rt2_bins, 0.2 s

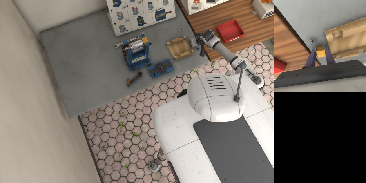R 663 -316 27, 36 -4 -93, 11 99 1, 29. Base. Camera -6 351 1587, 31 -12 -94, -39 -92 -1

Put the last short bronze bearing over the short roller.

0 128 128 128 128 128 128 255 128 128 128
